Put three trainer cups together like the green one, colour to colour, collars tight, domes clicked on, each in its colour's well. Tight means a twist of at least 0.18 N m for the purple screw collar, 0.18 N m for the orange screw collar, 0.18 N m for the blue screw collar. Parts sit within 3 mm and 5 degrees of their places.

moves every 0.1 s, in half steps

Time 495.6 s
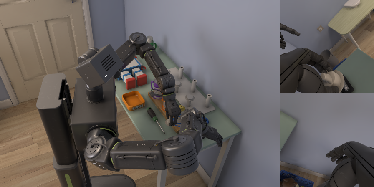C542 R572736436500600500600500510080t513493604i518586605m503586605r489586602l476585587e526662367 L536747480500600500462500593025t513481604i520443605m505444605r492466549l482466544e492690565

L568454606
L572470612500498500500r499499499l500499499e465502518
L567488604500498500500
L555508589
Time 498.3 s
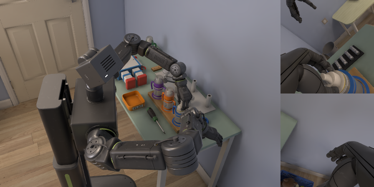C542 R572736436500600500600500510080t513493604i518586605m503586605r489586602l476585587e525662367 L553750506500600500460500592027t512482604i520443605m505443605r491465547l482465543e485694568

L498498499t500501500i500498500m500498500
L497496497t500501500i500497500m500497500
L499490497t500502500i500497500m500497500
L499468497t500507500i500492500m500492500r500501503l500501503
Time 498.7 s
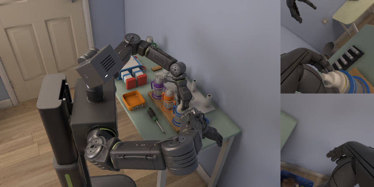C542 R572736436500600500600500510080t513493604i518586605m503586605r489586602l476585587e525662367 L553749505500600500460500592032t512484604i520440605m506440605r491465547l482465543e485694568

L501444498t500505500
L509436499500496500500t500503500r500501506l500502505
L523446501500494500500l500501503e514476491
L546480503500492500500t500505500i499495500m500494500l500500503
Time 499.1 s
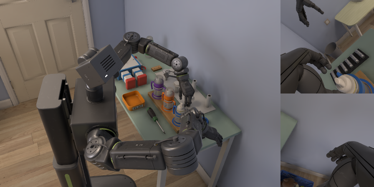C542 R572736436500600500600500510080t513493604i518586605m503586605r489586602l476585587e525662367 L555741506500600500458500591043t512488604i520433605m506433606r492466553l482467548e486691568

L569516506500490500500t500511500i499489500m500489500r500500502l501500501
L583548507500488500500t500515500i500485500m500485500r500500502l501500501
L590570506501486498500l500500501
L592582506501484498500l500500501
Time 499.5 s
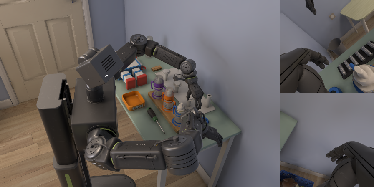C542 R572736436500600500600500510080t513493604i518586605m503586605r489586602l476585587e525662367 L569748507499600500453500588072t512503605i520418606m506418606r492466555l482467549e494692563

L590590507501484498500e569540452
L588596507501484498500e566544447
L581598506501484498500
L569594506501486496500
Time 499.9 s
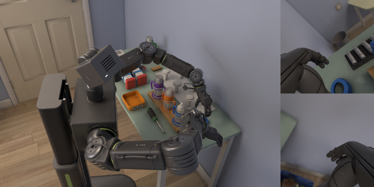C542 R572736436500600500600500510080t513493604i518586605m503586605r489586602l476585587e525662367 L583763508499600499445500584074t512504604i520417606m506417606r492466555l482467549e505699555

L552584503501488496500
L530558501
L513532501
hold
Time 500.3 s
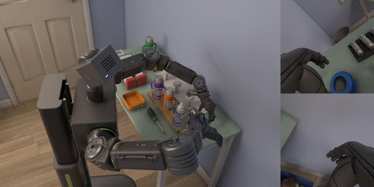C542 R572736436500600500600500510080t513493604i518586605m503586605r489586602l476585587e525662367 L589773509500600500442500581074t512504604i520417606m506417606r492466555l482467549e510706550

hold
hold
hold
L496512499
L497528497
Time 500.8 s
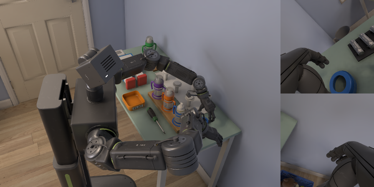C542 R572736436500600500600500510080t513493604i518586605m503586605r489586602l476585587e525662367 L589774509500600500442500581074t512504604i520417606m506417606r492466555l482467549e510707550

L497538497
L496542499t500497500i500502500m500502500
L498538499t500495500i500504500m500504500
L498532499i500504500m500504500
